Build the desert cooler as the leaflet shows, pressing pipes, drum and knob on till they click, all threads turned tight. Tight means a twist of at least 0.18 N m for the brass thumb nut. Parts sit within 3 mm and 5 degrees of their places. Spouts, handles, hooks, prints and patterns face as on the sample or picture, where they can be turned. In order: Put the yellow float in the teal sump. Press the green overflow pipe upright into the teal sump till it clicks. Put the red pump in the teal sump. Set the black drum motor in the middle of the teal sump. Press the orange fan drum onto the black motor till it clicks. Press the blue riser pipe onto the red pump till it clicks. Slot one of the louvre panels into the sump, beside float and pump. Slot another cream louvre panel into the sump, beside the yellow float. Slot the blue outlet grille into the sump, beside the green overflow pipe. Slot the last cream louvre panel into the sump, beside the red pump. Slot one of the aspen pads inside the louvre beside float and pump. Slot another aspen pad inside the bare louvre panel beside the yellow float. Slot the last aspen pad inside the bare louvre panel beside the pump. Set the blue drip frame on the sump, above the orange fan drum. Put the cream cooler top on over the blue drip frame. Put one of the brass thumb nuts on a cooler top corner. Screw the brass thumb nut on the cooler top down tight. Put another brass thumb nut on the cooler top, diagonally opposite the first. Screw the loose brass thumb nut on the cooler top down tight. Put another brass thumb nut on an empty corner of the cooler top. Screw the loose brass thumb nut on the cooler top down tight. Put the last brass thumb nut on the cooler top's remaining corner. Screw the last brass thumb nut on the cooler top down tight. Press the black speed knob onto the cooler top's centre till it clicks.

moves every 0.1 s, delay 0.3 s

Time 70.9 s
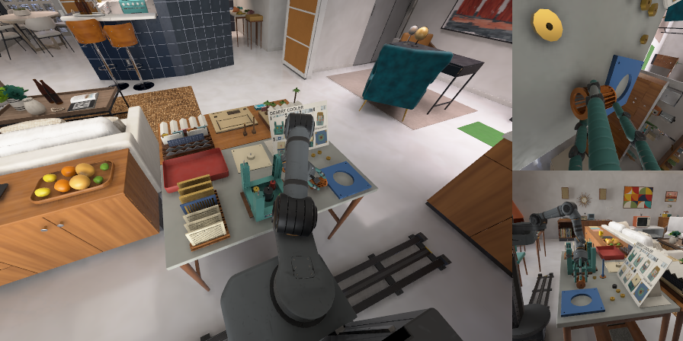C548 R585702413563575518512467594066e535590380

R490469497494500517500
R485473497494499517500
R482475498494499517500
R477475496493499519500
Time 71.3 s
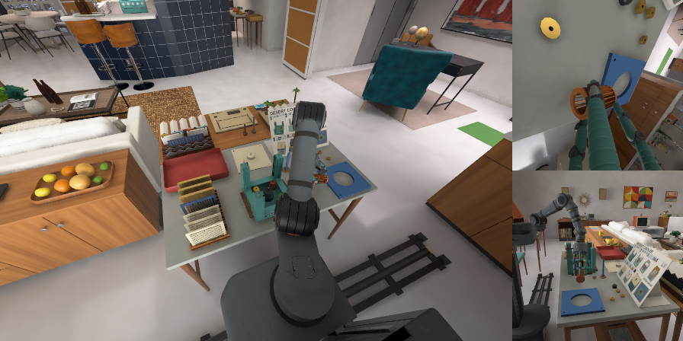C548 R582689411547587512518478596066e540575372

R465473492491499525500
R453473490491499528500
R445476489491498529500
R443481488491498527500
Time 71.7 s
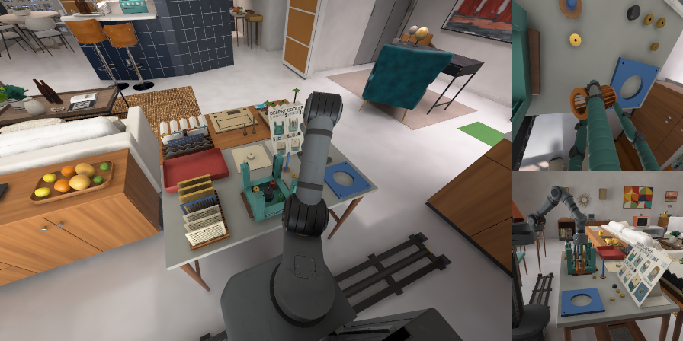C548 R572678409521598502521494598066e546566364

R443484488492499526500
R443487486492499526500
R444489483492499526500
R446494482492499526500
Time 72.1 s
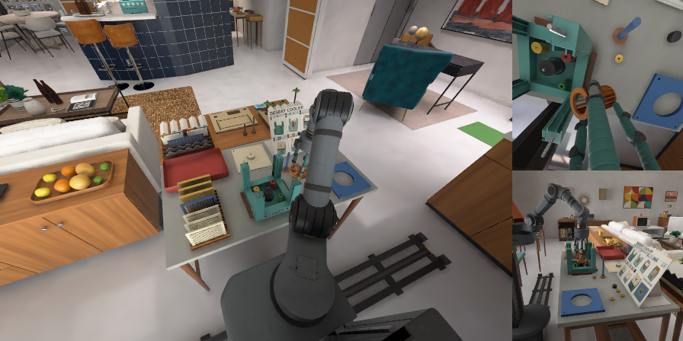C548 R549669404483598489517514598066e549565363

R449504483491499527500
R459515485492499526500
R477525491494500521500
R491527496496501515500
